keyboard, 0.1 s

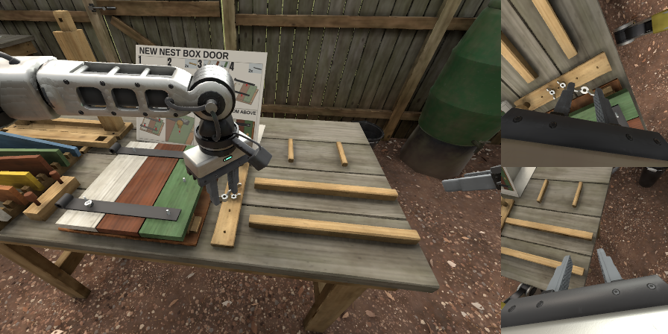R 376 274 265, -20 79 59, 95 1 31, 44. L -54 333 291, -1 100 0, -76 0 -65, 34. Base. Head 12 42. Camera 434, 0 67 74, 100 0 0

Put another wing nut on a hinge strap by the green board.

L> a8 r1 q9 x34
